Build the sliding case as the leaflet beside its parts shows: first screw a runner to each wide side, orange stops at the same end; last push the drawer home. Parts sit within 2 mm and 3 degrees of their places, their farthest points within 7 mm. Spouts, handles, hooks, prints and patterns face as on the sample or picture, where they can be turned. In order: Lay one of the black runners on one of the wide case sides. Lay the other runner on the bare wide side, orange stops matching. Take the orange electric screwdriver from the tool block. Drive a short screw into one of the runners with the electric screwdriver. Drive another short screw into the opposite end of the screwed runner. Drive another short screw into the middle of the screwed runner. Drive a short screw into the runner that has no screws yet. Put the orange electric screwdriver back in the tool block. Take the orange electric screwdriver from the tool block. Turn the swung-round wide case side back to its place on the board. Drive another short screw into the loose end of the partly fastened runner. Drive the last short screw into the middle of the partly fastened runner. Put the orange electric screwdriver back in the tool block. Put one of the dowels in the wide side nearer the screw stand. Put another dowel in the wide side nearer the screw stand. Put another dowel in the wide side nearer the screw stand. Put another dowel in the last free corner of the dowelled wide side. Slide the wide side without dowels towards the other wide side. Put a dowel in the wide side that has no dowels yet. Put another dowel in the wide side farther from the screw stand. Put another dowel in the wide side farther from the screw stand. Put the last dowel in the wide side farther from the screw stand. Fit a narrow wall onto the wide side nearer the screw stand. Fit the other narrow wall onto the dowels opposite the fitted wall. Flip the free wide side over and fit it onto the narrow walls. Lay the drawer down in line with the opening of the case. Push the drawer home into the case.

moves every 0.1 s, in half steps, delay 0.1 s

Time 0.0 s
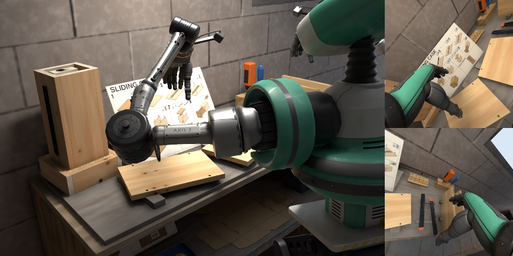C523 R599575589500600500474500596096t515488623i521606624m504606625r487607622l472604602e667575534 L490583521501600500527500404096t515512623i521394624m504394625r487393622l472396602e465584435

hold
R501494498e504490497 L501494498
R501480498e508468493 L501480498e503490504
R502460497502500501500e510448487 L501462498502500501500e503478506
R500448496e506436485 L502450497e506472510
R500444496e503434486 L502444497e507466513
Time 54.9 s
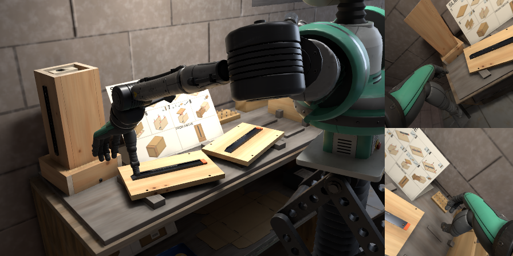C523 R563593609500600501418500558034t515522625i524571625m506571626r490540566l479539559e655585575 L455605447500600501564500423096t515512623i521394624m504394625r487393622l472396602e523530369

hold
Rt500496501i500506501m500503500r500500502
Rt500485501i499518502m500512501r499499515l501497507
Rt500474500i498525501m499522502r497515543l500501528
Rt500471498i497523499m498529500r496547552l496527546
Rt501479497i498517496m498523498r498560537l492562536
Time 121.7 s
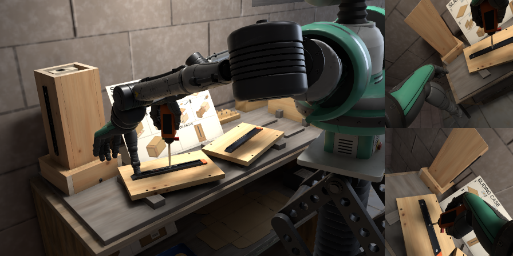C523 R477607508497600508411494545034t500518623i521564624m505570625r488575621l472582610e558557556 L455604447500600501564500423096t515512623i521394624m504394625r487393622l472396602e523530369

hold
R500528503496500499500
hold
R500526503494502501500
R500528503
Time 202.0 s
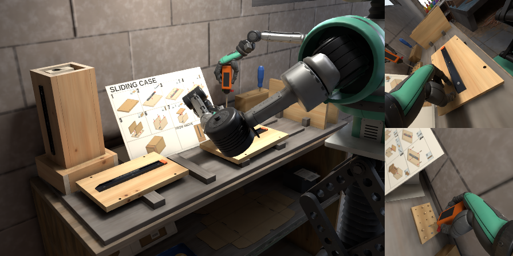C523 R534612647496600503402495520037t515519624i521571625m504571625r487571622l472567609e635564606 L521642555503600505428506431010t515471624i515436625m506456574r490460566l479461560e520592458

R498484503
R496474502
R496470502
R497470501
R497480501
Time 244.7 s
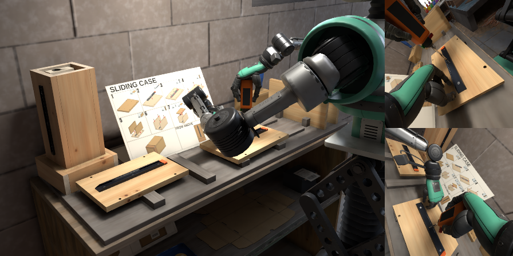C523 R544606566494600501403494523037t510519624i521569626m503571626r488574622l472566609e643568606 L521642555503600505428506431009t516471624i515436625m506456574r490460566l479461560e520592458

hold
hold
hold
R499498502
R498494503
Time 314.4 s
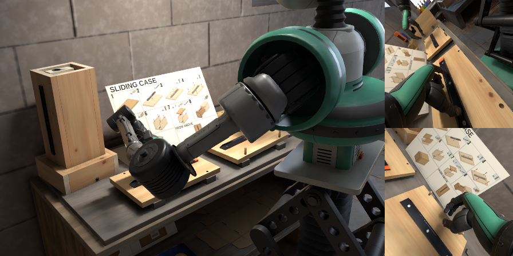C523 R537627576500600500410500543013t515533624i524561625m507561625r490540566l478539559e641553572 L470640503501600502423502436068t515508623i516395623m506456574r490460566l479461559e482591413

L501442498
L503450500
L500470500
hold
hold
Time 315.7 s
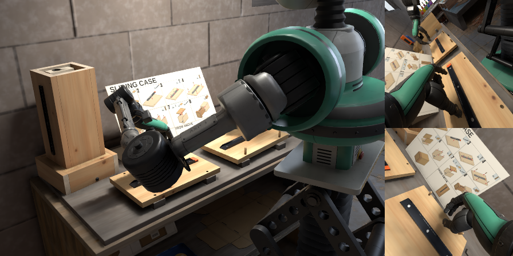C523 R537627576500600500410500543013t515533624i524561625m507561625r490540566l478539559e641553572 L470627504501600502424502435072t514512623i516395624m506456574r490460566l479461559e479587412

L492480491504482498500e514522488
L487476487504476498500e518526484
L479472481502470497500e522528479
L471468472502466497500e526530477
L465468460502460497500e531532473
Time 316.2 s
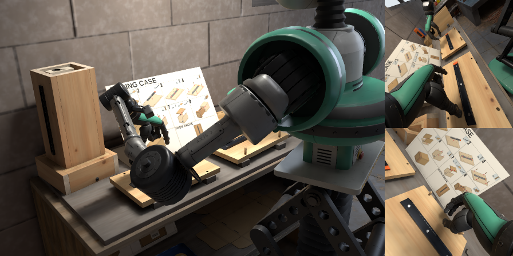C523 R537627576500600500410500543013t515533624i524561625m507561625r490540566l478539559e641553572 L467621500503600505440506421072t514512623i516395624m506456574r490460566l479461559e483593408

L456468448501454498500e535532469
L452470435500448497500e537530465
L446472423498444496500e539530462
L444474409497440498500e542526462
L445478399495438496500e543524460
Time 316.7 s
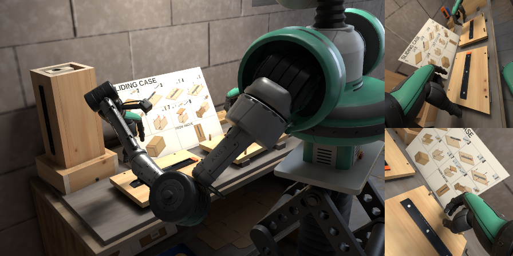C523 R538627576500600500410500543013t515533624i524561625m507561625r490540566l478539559e641553572 L454613483503600507481508402072t514512623i516395624m506456574r490460566l479461559e492601399

L449480390494438498500e545518459
L456482387494438498500e543516460
L463482388493440499500e541510461
L469484393494446501500e537508465
L476484400493452502500e532504469
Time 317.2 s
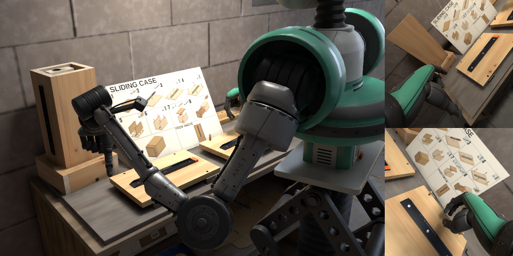C523 R537627576500600500410500543013t515533624i524561625m507561625r490540566l478539559e641553572 L443609454502600505536504407072t514512623i516395624m506456574r490460566l479461559e504606389

L483486414494458501500
L490486431494466501500
L494490449496476502500
L496494469497486500500
hold
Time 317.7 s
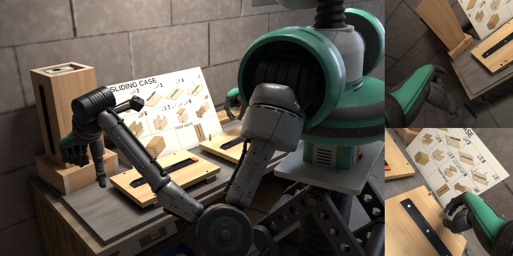C523 R537627576500600500410500543013t515533624i524561625m507561625r490540566l478539559e641553572 L439606435500600502564501423072t514512623i516395624m506456574r490460566l479461559e511607382

hold
L500500500
hold
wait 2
Lm500500501
Li502500500m499499513
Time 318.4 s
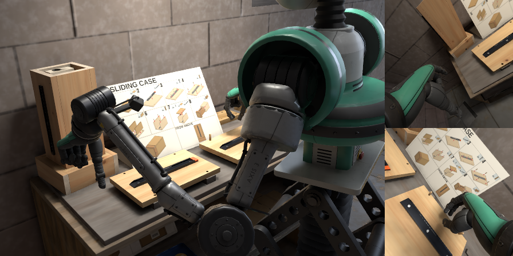C523 R537627576500600500410500543013t515533624i524561625m507561625r490540566l478539559e641553572 L439606434501600501564500423072t514512623i516395624m506456574r490460566l479461559e512607382

Li505499501m498488534
Li507499501m499458547
Li506500501m501445535
Lm502451516
Lm502473502
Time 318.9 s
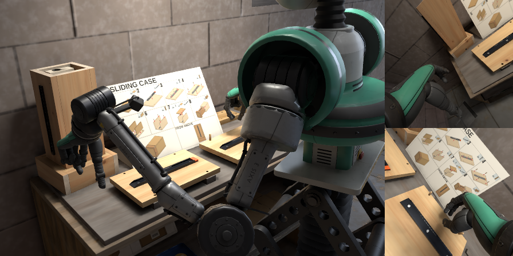C523 R537627576500600500410500543013t515533624i524561625m507561625r490540566l478539559e641553572 L439606434501600501564500423094t514512623i523394624m505411625r490460566l479461559e512607382

hold
hold
R502502514500498500500
R501504534500496500500
R503508558500494500500
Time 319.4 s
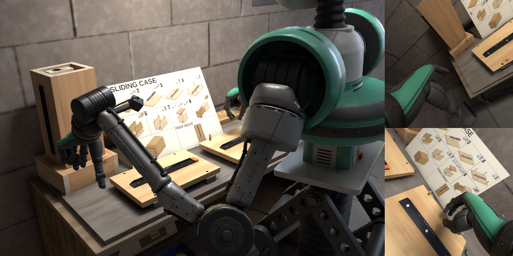C523 R538627578500600500409500542013t515533624i524561625m507561625r490540566l478539559e641553572 L439606434501600501564500423096t515512623i524395624m507394626r490460566l479461559e512607382

R504512579500490500500
R502514595500488500500
R499514603502488501500
R487512601502490501500
R472508598502492501500
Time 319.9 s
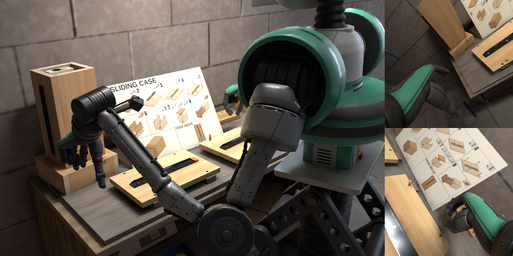C523 R538630598501600500406501535013t515533624i524561625m507561625r490540566l478539559e639554573 L439606434501600501564500423096t515512623i524395624m507394626r490460566l479461559e512607382

R458504594
R446502589500498500500
R440502587501498498500e412516522
R438500586503498500500e405516518
R441502583e403520511
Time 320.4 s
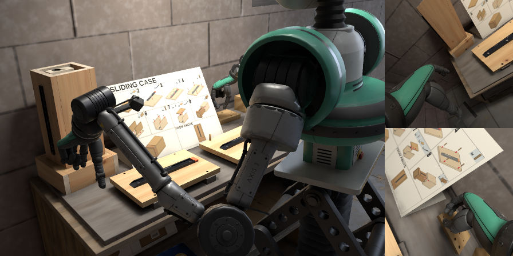C523 R527632622501600500405501531013t515533624i524561625m507561625r490540566l478539559e621558579 L439606434501600501564500423096t515512623i524395624m507394626r490460566l479461559e512607382

R447510575e399526503 L500500500
R456520560502498501500
R469534539
R487544520
R497540508
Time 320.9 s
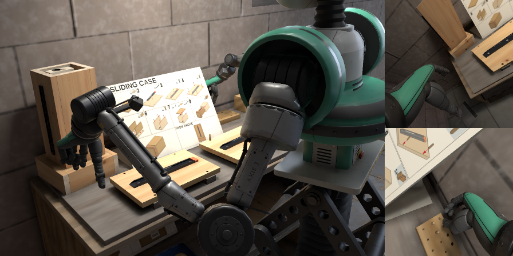C523 R514637640500600500404500529013t515533624i524561625m507561625r490540566l478539559e597565579 L439606434501600501564500423096t515512623i524395624m507394626r490460566l479461559e512606382

R500528503
R500514500501500498500
hold
hold
hold
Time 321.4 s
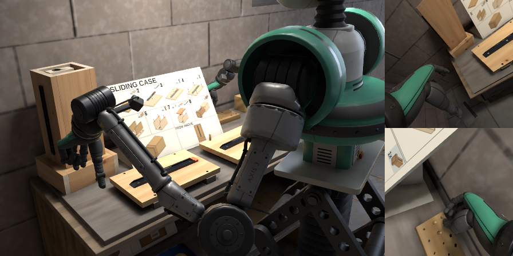C523 R514642640501600501404501529013t515533624i524561625m507561625r490540566l478539559e593569578 L439606434501600501564500423096t515512623i524395624m507394626r490460566l479461559e512606382

hold
R500508500
R500516500
R498520499
R500520500
R500514500
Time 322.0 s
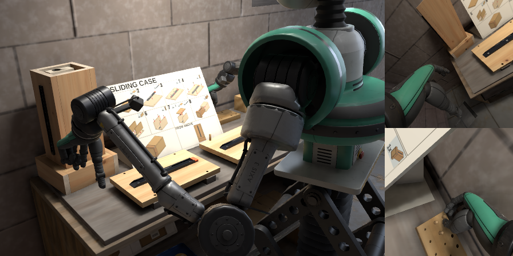C523 R514644640501600501404501529013t515533624i524561625m507561625r490540566l478539559e591570577 L439606434501600501564500423096t515512623i524395624m507394626r490460566l479461559e512606382

R500508500
R500504500
hold
hold
hold
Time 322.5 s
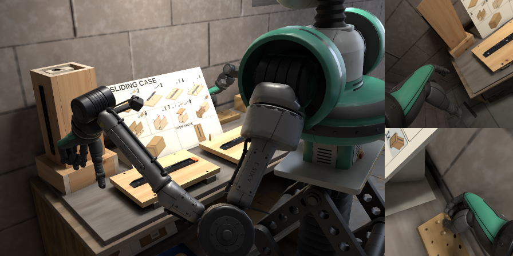C523 R514647640501600501404501529013t515533624i524561625m507561625r490540566l478539559e590572576 L439606434501600501564500423096t515512623i524395624m507394626r490460566l479461559e512606382

Rt500504500i500496500m500496500
hold
Rt500504500i500496500m500495500
Rt500504500i500496500m500495500
Rt500504500i500496500m500495500
Rt500504500i500496500m500495500
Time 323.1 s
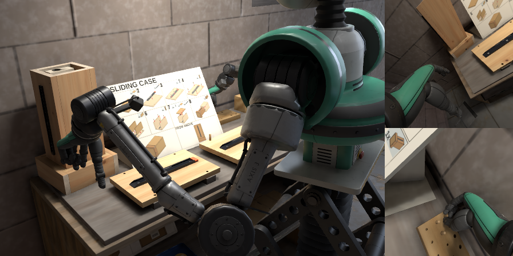C523 R514647640501600501404501529002t515538624i524556625m507555625r490540566l478539559e590572576 L439606434501600501564500423096t515512623i524395624m507394626r490460566l479461559e512606382

Rt500501500i500499500m499500500
Rt500503499m499500499r500500499l501501499
Rr500500498l501501498
Rt500504499i499497499m500497499
Rr500501498
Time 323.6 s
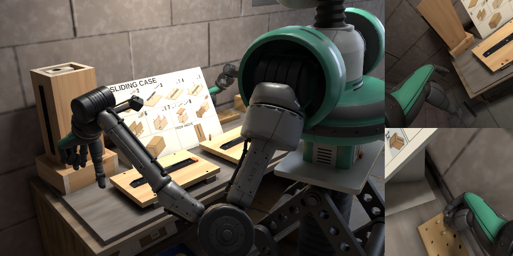C523 R514647640501600501404501529000t515539624i524555626m506553625r490540565l479540558e590572576 L439606434501600501564500423096t515512623i524395624m507394626r490460566l479461559e512606382

Rm500498500l500500499
Rt501503499
R500490500t501505499i499497499r500500499l500500499
R500472500r500500498l500500499
R503446500m500498499
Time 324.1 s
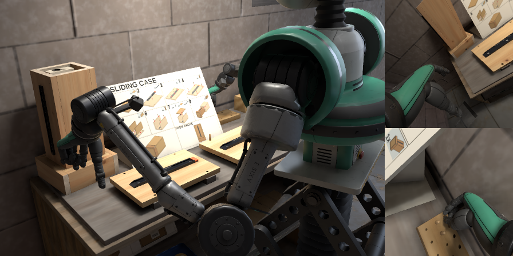C523 R514646640501600501404501529000t515540624i524554626m506552625r490541563l479540557e590571577 L439606434501600501564500423096t515512623i524395624m507394626r490460566l479461559e512606382

R504422498l500500499
R516422482e562452518
R538440454e595452515
R560466430e618460505
R569486417e616470494
